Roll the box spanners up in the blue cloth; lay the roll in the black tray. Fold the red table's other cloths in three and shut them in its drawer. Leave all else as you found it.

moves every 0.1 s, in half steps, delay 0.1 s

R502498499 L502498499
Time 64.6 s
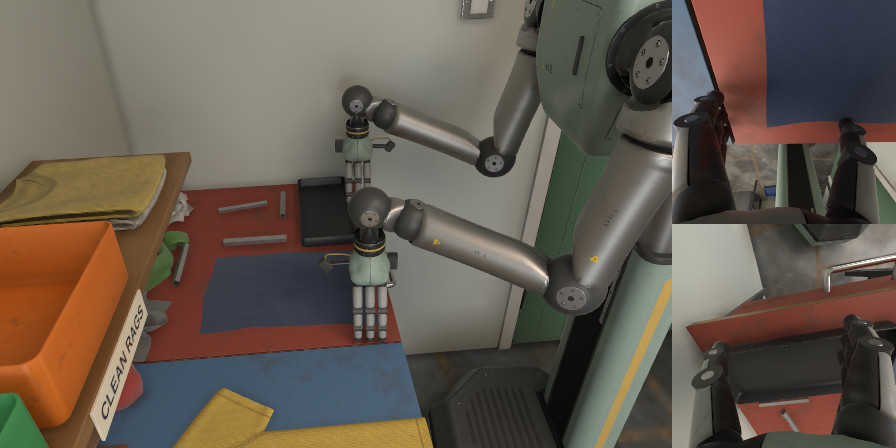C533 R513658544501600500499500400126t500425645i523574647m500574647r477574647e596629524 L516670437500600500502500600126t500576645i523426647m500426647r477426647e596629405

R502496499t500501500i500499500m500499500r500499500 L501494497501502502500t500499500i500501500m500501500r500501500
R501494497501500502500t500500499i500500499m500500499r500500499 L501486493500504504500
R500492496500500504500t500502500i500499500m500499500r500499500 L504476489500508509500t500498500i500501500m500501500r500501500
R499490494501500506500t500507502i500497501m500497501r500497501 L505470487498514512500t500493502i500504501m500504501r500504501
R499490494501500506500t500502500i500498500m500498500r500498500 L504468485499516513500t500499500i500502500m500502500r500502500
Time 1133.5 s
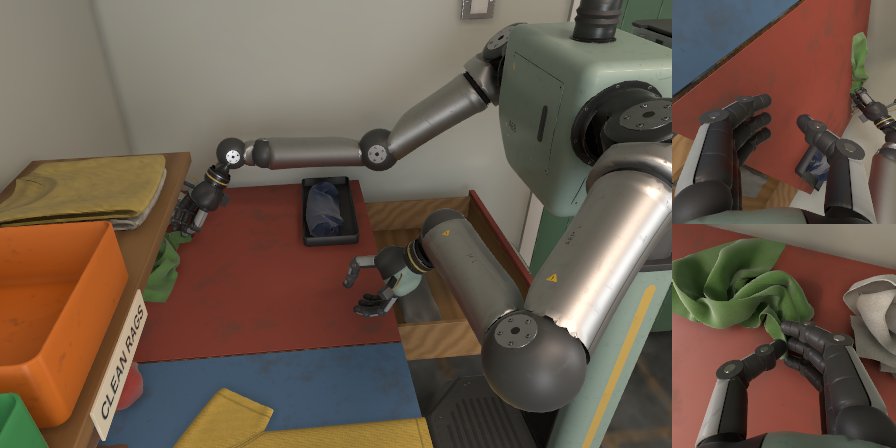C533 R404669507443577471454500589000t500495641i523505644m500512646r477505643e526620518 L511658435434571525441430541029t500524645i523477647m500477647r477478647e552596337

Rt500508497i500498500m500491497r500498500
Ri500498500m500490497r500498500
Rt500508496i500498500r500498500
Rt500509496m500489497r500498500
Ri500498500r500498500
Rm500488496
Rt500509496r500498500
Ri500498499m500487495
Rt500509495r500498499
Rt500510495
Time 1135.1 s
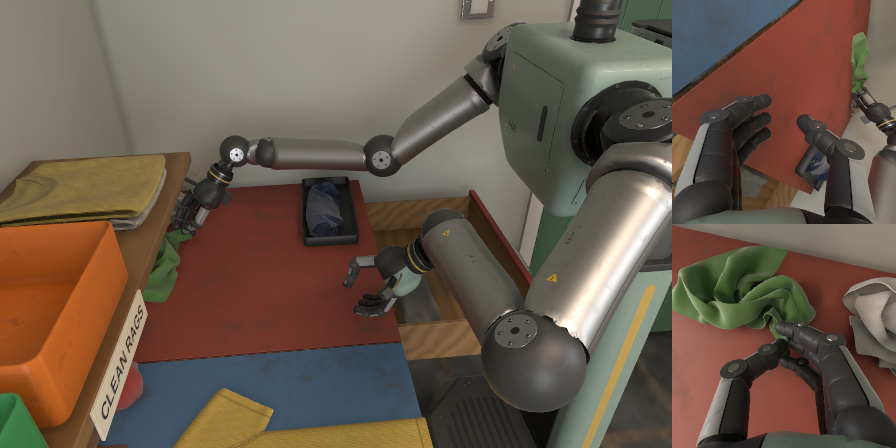C533 R405665506441575471456500590000t500496642i523500643m500513648r477500643e528623516 L511658435434571525441430541029t500524645i523477647m500477647r477478647e552596337

R515470487496508508500
R515470489496508508500e520520489
R517468486496508508500e520520489
R519470488498508507500
R518470486498506507500
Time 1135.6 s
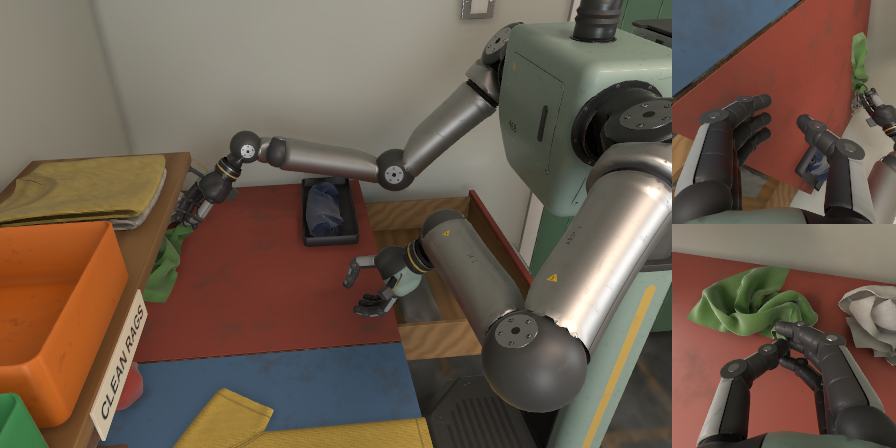C533 R409657502433570473463500593000t500497642i523500643m500513648r477500643e535630512 L511658435434571525441430541029t500524645i523477647m500477647r477478647e552596337

R520470485497504505500
R521470487497504505500
R521470487498506507500
R523474486498506507500
R523472486498504507500
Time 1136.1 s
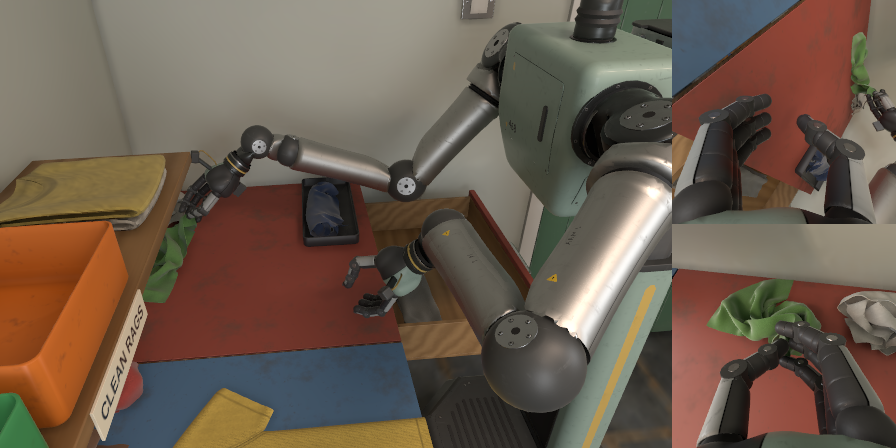C533 R414649498428565476468500595000t500497642i523500643m500513648r477499643e542636507 L511658435434571525441430541029t500524645i523477647m500477647r477478647e552596337

R522472489498504507500
R521470487498506507500
R521472487497506505500
R521472487497504505500
R521472487498504507500
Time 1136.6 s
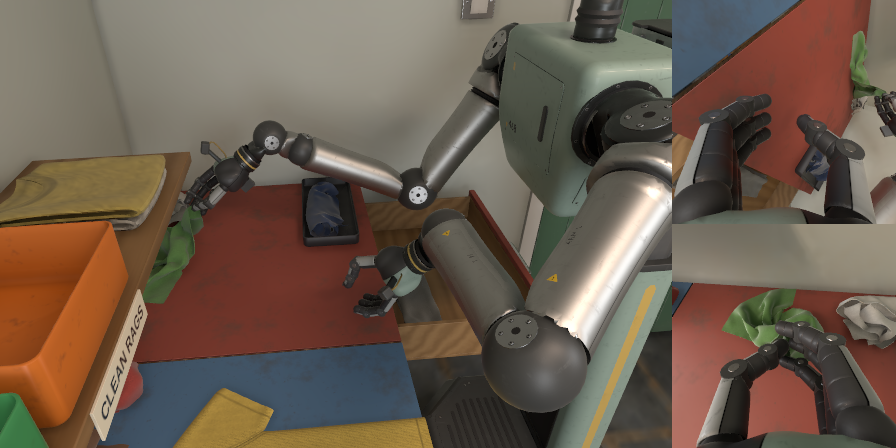C533 R420642495423560478473500596000t500497642i523500643m500513648r477499643e548639504 L511658435434571525441430541029t500524645i523477647m500477647r477478647e551596337

R522472489498506507500
R520476491498506507500
R515478493
R512484492499502503500
R509488495
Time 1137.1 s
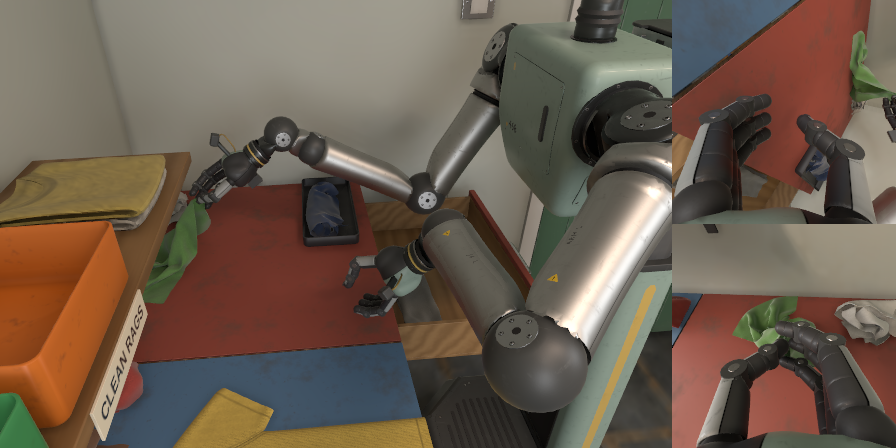C533 R423636492420556480476500597000t500497642i523500643m500513648r477499643e552642504 L511658435434571525441430541029t500524645i523477647m500477647r477478647e552596337

Rm500485495
hold
Ri500499500
hold
hold
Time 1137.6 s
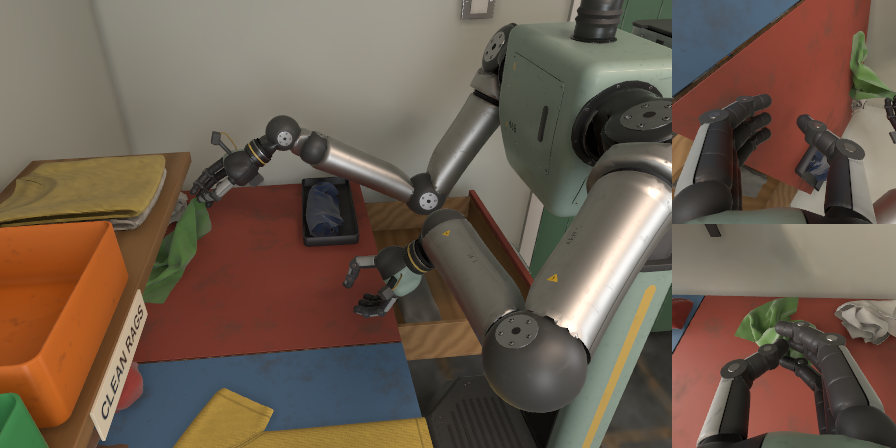C533 R424635492420556481477500597000t500497642i523499643m500513648r477499643e552642504 L511658435434571525441430541029t500524645i523477647m500477647r477478647e552596337

hold
Rt500510495
R501498502r500499500
hold
R501498502
Rm500484494
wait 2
R508490499501500502500i500499500
R515480495499500504500
R520472491499500504500
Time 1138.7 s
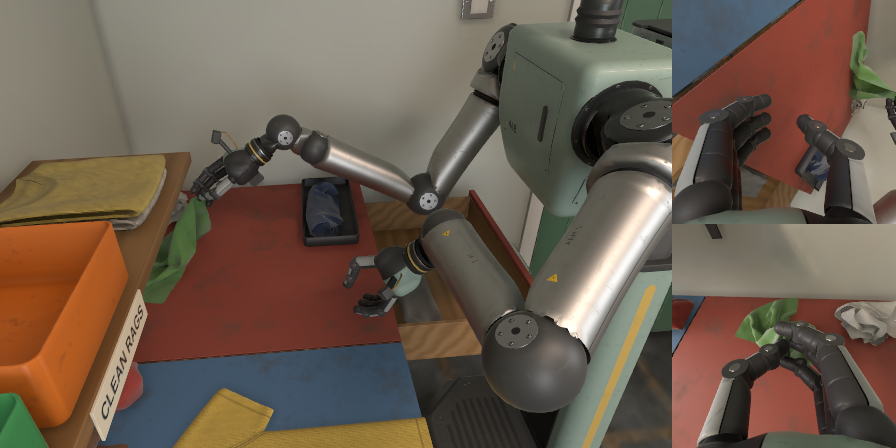C533 R425634492419555481477500597000t500498641i523499643m500513649r477499643e552642504 L511658435434571525441430541029t500524645i523477647m500477647r477478647e552596337

R523466488497502505500e506506506
R525462488498502507500
R529458486498502507500
R531454486498502507500
R530454484499500509500
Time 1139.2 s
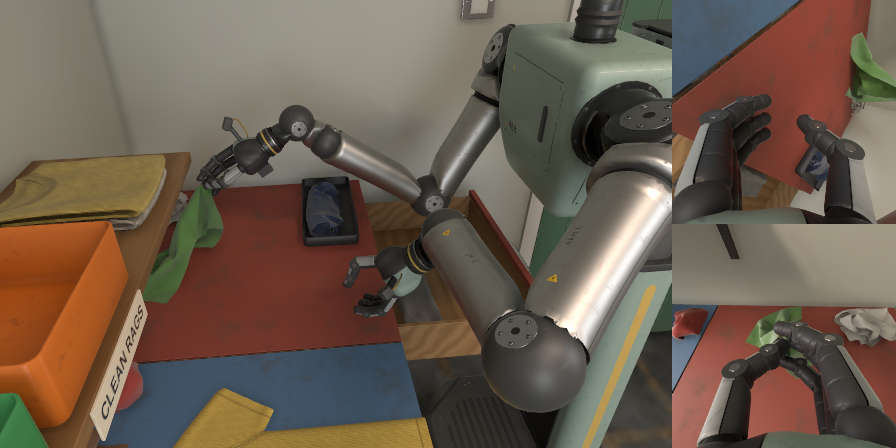C533 R431624488416550481478500598000t500498641i523498643m500513649r477499643e555644505 L511658435434571525441430541029t500524645i523477647m500477647r477478647e551596337

R530454484499500509500
R529454486498502507500
R529454486498502507500
R529454484499502509500
R529454484499502509500
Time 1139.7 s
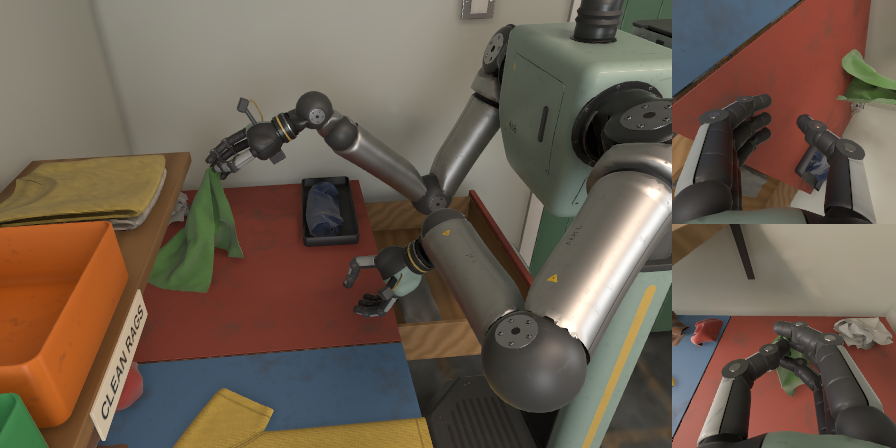C533 R439612484412544482480500598000t500498641i523498643m500514649r477499643e557645509 L511658435434571525441430541029t500524645i523477647m500477647r477478647e551596337

R527452485498500507500
R523450486498500507500
R520450485500500506500
R518450486500500506500
R516448484497500505500
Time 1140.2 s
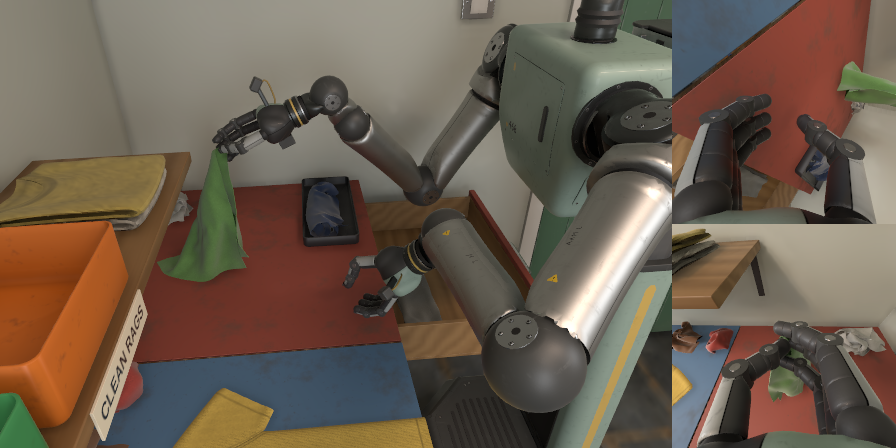C533 R445599480409538482480499598000t500498641i523498643m500514649r477499643e553644517 L511658435434571525441430541029t500524645i523477647m500477647r477478647e551596337

R516448484497500505500
R517446486498500507500
R517446486500500506500
R517446486500498506500
R516448484498498507500
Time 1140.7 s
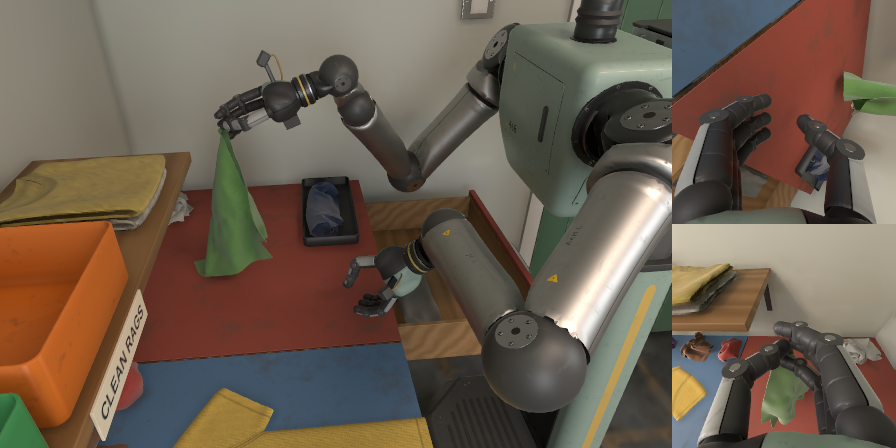C533 R448585475407532482481499598000t500498641i523498643m500513649r477499643e544637524 L511658435434571525441430541029t500524645i523477647m500477647r477478647e551596337

R516448484497500505500
R517448486498500507500
R517448486
R515452487499500504500
R515454487500500506500
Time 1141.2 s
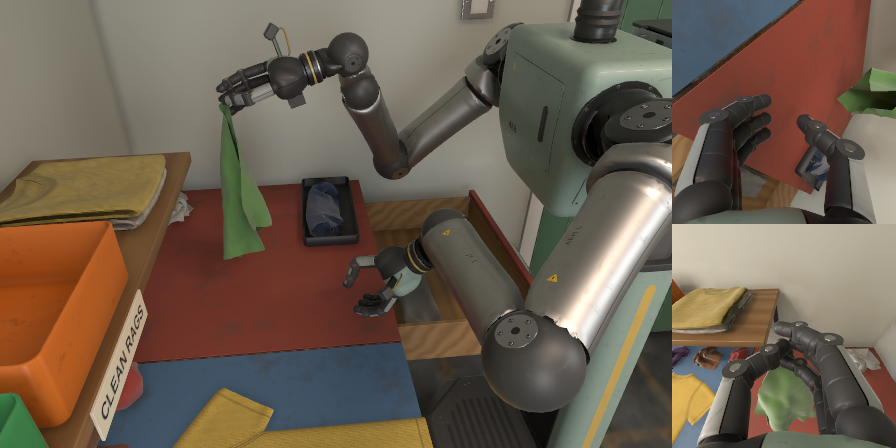C533 R452570471406527481480500598000t500498641i523498643m500513649r477499643e533628526 L511658435434571525441430541029t500524645i523477647m500477647r477478647e551596337

R511462490
R510470492499500503500
R507480496499500503500
hold
hold
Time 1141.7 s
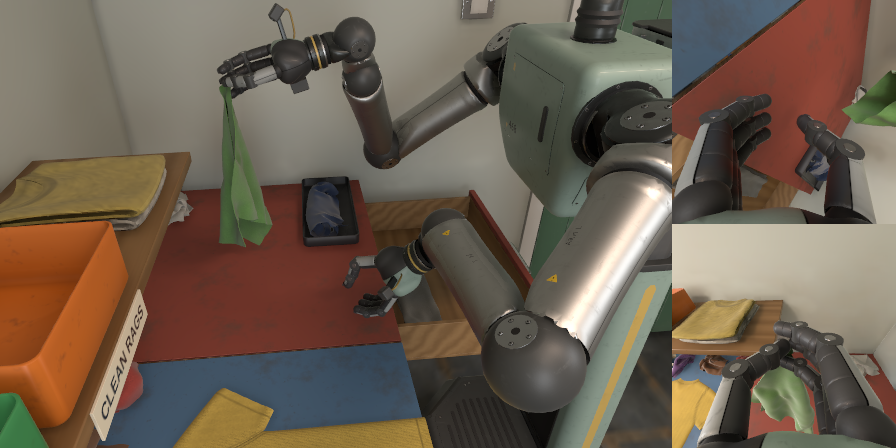C533 R454563469405524481481500598000t500498641i523498643m500513649r477499643e529623527 L511658435434571525441430541029t500524645i523477647m500477647r477478647e551596337

hold
B499500500
B493500500
R504498501 B483500500
B472500500
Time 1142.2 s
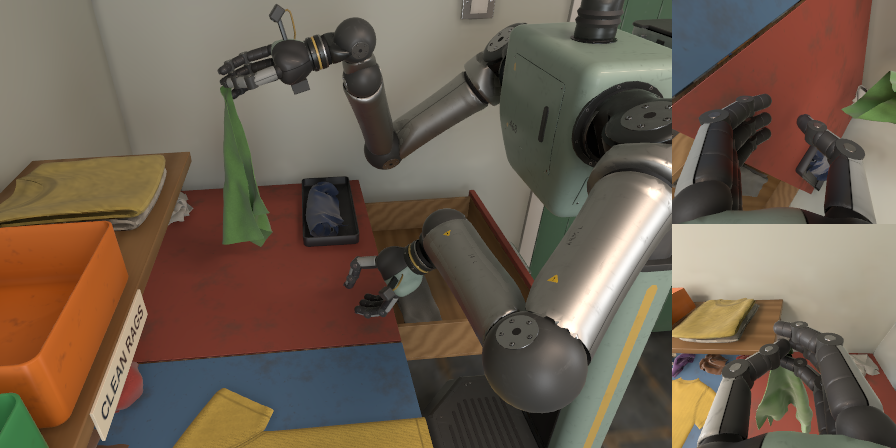C533 R455564469405524481481500598000t500499641i523498643m500513649r477499643e530623527 L512658435434571525441431541029t500524645i523477647m500477647r477478647e552596338

Rr500499500 B461500500
B452500500
L504498501 B445500500
B439500500
B436500500
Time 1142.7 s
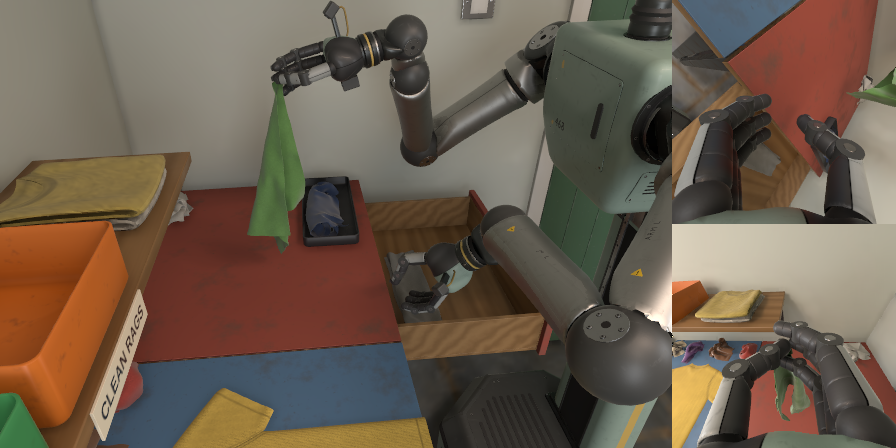C533 R480563471405524481481500598000t500499641i523498643m500513649r477498643e552623530 L537658437434571525441430541029t500524645i523477647m500477647r477478647e575597339

B434500500
B434500500
Rt500508496 B437500500
B441500500
Rm500486494 B505500500
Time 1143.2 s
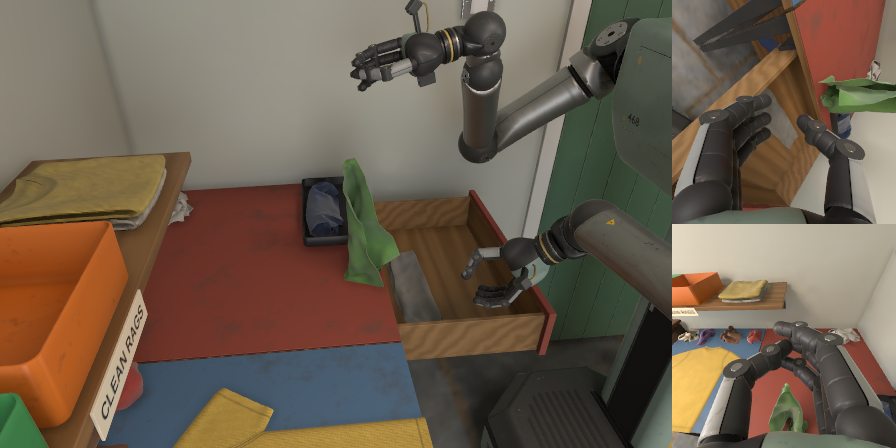C533 R516563474405524481481500598000t500501640i523498643m500511648r477498643e588623532 L573658440434571525441430541029t500524645i523477647m500477647r477478647e610596342

Ri500499500
hold
hold
hold
Rm500486495r500499500
